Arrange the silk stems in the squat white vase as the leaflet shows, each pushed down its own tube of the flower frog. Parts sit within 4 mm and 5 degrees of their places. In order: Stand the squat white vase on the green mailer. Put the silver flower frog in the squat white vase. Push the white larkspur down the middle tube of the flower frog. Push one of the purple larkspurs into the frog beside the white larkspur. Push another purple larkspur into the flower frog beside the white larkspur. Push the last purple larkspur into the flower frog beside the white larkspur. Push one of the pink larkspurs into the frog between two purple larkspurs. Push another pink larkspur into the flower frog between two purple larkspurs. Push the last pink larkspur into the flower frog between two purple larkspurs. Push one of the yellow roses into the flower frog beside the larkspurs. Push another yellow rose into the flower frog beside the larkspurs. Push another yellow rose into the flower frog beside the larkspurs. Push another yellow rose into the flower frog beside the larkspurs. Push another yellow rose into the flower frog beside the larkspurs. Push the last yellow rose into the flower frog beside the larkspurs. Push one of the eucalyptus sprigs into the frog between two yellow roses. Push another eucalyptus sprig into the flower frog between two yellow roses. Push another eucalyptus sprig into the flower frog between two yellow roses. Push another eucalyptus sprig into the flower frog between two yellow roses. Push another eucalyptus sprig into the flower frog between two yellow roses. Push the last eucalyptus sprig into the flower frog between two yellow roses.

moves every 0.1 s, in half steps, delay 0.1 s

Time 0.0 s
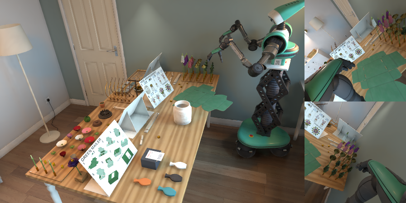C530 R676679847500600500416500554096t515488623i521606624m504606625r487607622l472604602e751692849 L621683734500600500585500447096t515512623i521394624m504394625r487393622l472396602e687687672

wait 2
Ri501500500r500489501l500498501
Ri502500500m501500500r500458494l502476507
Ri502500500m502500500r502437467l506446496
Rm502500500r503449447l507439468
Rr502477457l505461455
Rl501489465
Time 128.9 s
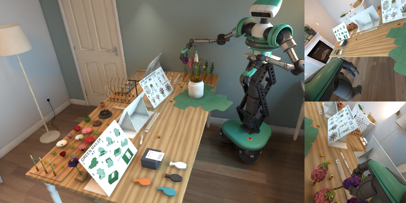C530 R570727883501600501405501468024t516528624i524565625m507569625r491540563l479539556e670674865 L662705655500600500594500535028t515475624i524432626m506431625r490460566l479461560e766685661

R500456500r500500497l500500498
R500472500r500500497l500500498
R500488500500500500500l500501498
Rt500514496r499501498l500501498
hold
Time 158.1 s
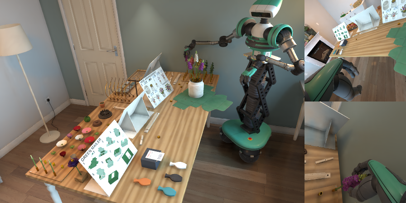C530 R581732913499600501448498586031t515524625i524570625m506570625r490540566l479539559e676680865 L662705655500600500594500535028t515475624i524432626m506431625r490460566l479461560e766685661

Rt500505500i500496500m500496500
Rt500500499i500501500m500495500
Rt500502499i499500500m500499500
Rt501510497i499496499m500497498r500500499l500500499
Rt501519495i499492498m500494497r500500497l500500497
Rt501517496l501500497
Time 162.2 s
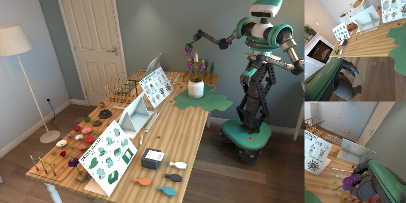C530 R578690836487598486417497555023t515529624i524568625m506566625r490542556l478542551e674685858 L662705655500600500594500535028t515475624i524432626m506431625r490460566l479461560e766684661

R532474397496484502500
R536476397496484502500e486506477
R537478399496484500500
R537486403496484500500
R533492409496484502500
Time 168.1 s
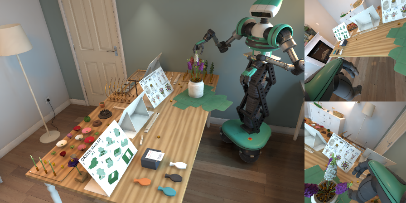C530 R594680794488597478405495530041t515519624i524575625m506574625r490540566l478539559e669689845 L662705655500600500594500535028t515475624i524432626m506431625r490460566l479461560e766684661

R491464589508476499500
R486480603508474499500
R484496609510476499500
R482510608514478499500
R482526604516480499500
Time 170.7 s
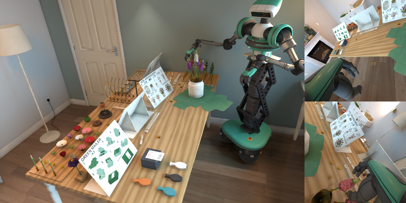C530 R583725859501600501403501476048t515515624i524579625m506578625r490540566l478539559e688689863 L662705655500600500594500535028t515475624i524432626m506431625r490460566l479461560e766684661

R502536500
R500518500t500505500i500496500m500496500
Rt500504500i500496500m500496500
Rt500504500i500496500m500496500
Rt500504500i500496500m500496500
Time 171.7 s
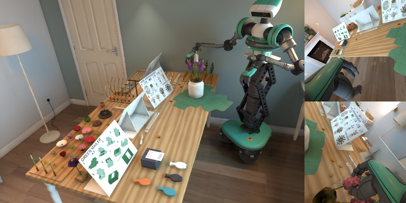C530 R583733859500600501403500476026t515526625i524566625m506568625r490540566l478539559e689690861 L662705655500600500594500535028t515475624i524432626m506431625r490460566l479461560e766684661

Rt501513497i499497499m500495499r500500498l501500499
Rt502521494i499493498m500491497r500500497l501500497
Rt502516495i499493498m500493497
R500498500t501515496i499492498m500492497r500500497l501500497
R500484500r500500497l501500498
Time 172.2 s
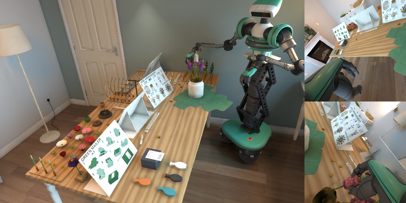C530 R583733859500600501403500476024t515529624i524566625m507568625r490540562l479539556e689690861 L662705655500600500594500535028t515475624i524432626m506431625r490460566l479461560e766684661

R500466500l500500498
R500452500r500500497l500500498
R500446502
R500450500r500501497l500501498
R500462500
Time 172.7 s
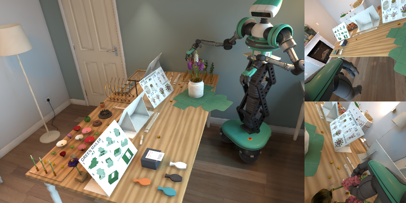C530 R583722860500600501403500476024t515528624i524566625m507568625r490540559l479539554e688688863 L662705655500600500594500535028t515475624i524432626m506431625r490460566l479461560e766684661

R500480500
R500494500r499501499l500501499
hold
hold
R498482494500498500500r500501499l500501499
R495464484498498500500
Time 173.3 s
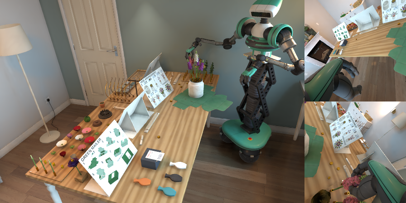C530 R583718859501600501403501476024t515528624i524566625m507568625r490542557l478541552e687687864 L662705655500600500594500535028t515475624i524432626m506431625r490460566l479461560e766684661

R487448465496496498500
R482440447494494496500
R477436432492494497500
R476438422490494497500
R478440417490492497500
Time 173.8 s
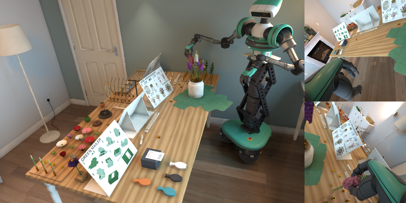C530 R579705848502600496404501472024t515528624i524566625m507568625r490542556l478542551e680684864 L662705655500600500594500535028t515475624i524432626m506431625r490460566l479461560e766684661

R480442415490492495500
R481444411490492495500
R485448409490492495500
R491454408489490493500
R493456406491492493500
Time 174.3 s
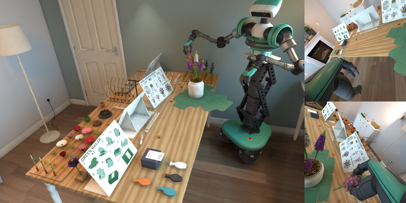C530 R574689822509599487407503464024t515528624i524566625m507568625r490542556l478542551e664678854 L662705655500600500594500535028t515475624i524432626m506431625r490460566l479461560e766684661

R495460404494494494500
R495466402494494496500
R497478408
R498492416496498500500
R501514438
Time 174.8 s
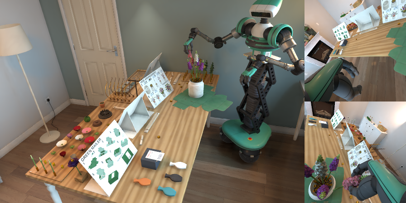C530 R574681796514598483409505459024t515528624i524566625m507568625r490542556l478542551e655676841 L662705655500600500594500535028t515475624i524432626m506431625r490460566l479461560e766684661

R503530462
R505534482
R505528492
R504522496
R504516498
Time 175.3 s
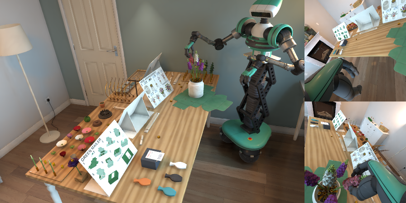C530 R574688788513597482409505459024t515528624i524566625m507568625r490542556l478542551e656679839 L662705655500600500594500535028t515475624i524432626m506431625r490460566l479461560e766684661

R502508498
hold
R500500500
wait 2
R500502500
R502508498
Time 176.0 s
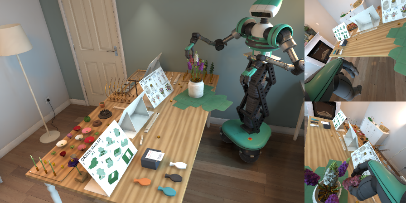C530 R575690788513597482409505459024t515528624i524566625m507568625r490542556l478542551e657680840 L662705655500600500594500535028t515475624i524432626m506431625r490460566l479461560e766684661

R502510496
R502510498
R502508498
R502508498
R502508498
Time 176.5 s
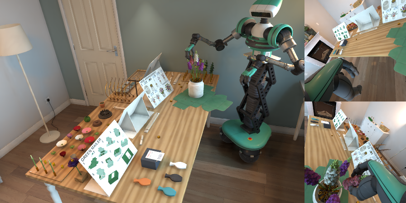C530 R575692787513597482409505459024t515528624i524566625m507568625r490542556l478542551e658681840 L662705655500600500594500535028t515475624i524432626m506431625r490460566l479461560e766684661

R502508500
R502508500
R500508500
R500508498
R502508498
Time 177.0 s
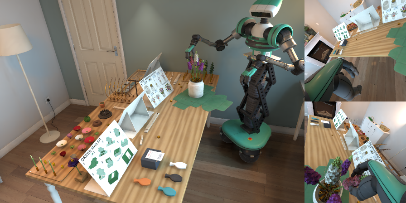C530 R575695787513597482409505459024t515528624i524566625m507568625r490542556l478542551e659682840 L662705655500600500594500535028t515475624i524432626m506431625r490460566l479461560e766684661

R504510498
R502510498
R502510498
R502510498
R502510498
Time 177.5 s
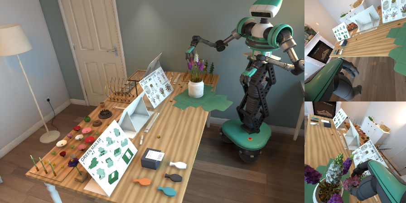C530 R576698786513597482409505459024t515528624i524566625m507568625r490542556l478542551e660683840 L662705655500600500594500535028t515475624i524432626m506431625r490460566l479461560e766684661

R502510498
R502510498
R502508498
R502510498
R502510498
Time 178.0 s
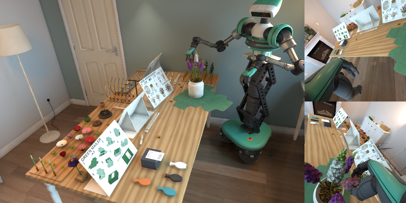C530 R576700786513597482409505459024t515528624i524566625m507568625r490542556l478542551e661684840 L662705655500600500594500535028t515475624i524432626m506431625r490460566l479461560e766684661

hold
R500500500t501516496i499492498m499490497r500501500
hold
R500500500
Rt502517495
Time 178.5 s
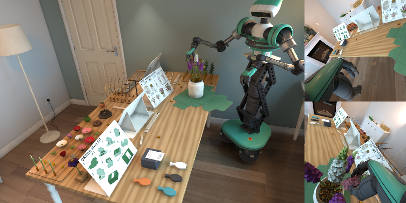C530 R576701786513597482409505459023t515528624i524565625m506567625r490543556l478542551e661685840 L662705655500600500594500535028t515475624i524432626m506431625r490460566l479461560e766684661

hold
hold
Rt501511497i499495499m500494498
R500502500t500503500i500499500m500499500
Rt500499500i500501500m500501500
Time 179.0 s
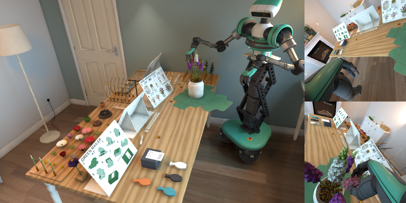C530 R576701786513597482409505459024t515528624i524565625m506567625r490543556l478542551e661685840 L662705655500600500594500535028t515475624i524432626m506431625r490460566l479461560e766684661

Rt500499500i500501500m500501500
Rt500498500i500502500m500502500
Rt500498500i500503500m500503500
Rt500493500i500507500m500507500r500499502l500499501
Rr500500504l500500503
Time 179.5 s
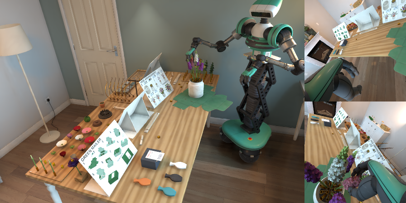C530 R576702786513597482409505459030t515525625i524569625m506571625r490543556l478542551e661685840 L662705655500600500594500535028t515475624i524432626m506431625r490460566l479461560e766684661

Rm500503500r500499504l500499503
Rt500499500i499502500r500497504l501498506
R498484502m500499500r500497504
R494464506r500498504l500500503
R491436513r500500502l500500502
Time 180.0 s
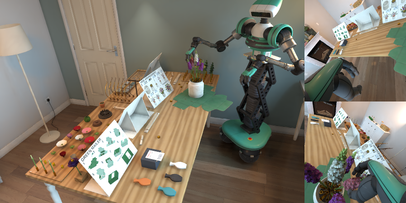C530 R576698786513597481409505459040t515519625i523574625m506575625r490539563l478540558e660683840 L662705655500600500594500535028t515475624i524432626m506431625r490460566l479461560e766684661

R487414517r500500502
R488404525
R491402535t500499500i500501500m500501500r500501502
R502426560502498502500t500496500i500504500m500504500
R515456587502498504500
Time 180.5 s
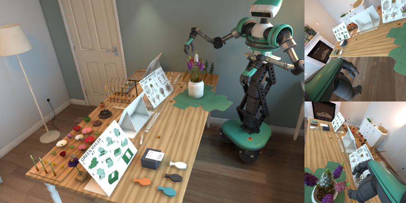C530 R573676793513597482409504459041t515519625i523575625m506575625r490540566l478539559e653675840 L662705655500600500594500535028t515475624i524432626m506431625r490460566l479461560e766684661

R522486605502500506500
R524504609502500506500
R524516609502498504500
R522520605504500504500
R522526603506502502500
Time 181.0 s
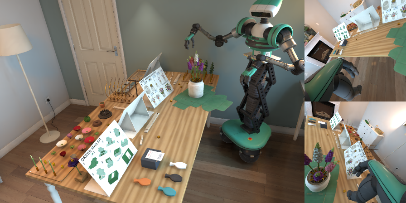C530 R579675821508598484409501458048t515516625i523578625m506578625r490540566l478539559e661674855 L662705655500600500594500535028t515475624i524432626m506431625r490460566l479461560e766684661

R520530603506502502500
R520536603508502503500
R520542601508502503500
R519548597510504501500
R519552593510506501500
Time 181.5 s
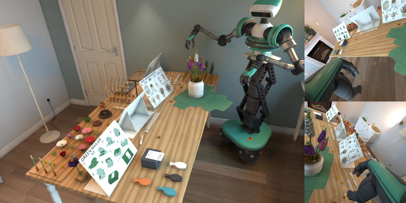C530 R583684849504599490408500460048t515516625i523578625m506578625r490540566l478539559e674677865 L662705655500600500594500535028t515475624i524432626m506431625r490460566l479461560e766684661

R519560589510506503500
R518568581510504503500
R517576569508504503500
R514578553508504503500
R509568533506504502500
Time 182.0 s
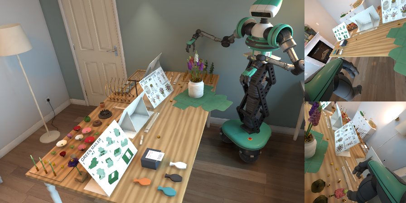C530 R588702871501600498407500464048t515516625i523578625m506578625r490540566l478539559e685682868 L662705655500600500594500535028t515475624i524432626m506431625r490460566l479461560e766684661

R503550514504502500500
R502528504
hold
hold
hold
hold
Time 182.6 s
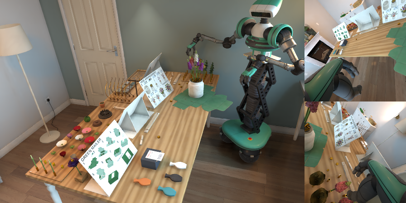C530 R588711875501600501406501465048t515516625i523578625m506578625r490540566l478539559e688685867 L662705655500600500594500535028t515475624i524432626m506431625r490460566l479461560e766684661

R498516500
R498534500
R498548500
R500558500502500502500
R500562500
